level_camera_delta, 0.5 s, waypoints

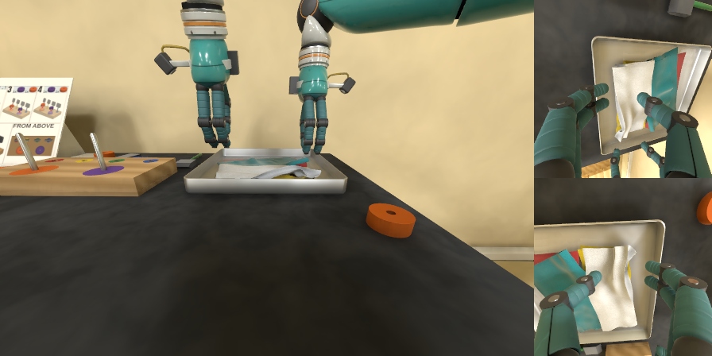R 92 64 400, 0 100 -4, 0 -4 -100, 61, tips 0 -39 146, 12 39 147, -12 39 147. L -87 37 359, 0 95 31, 2 -31 95, 39, tips 0 29 146, 12 -28 147, -12 -27 147. Base. Head 0 20. Camera 155, 0 34 94, 100 0 0

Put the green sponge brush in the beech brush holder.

R505497494500500500500t500500500i500500500m500500500 L490498511499489498519t500512500i500489500m500488500 B500500500
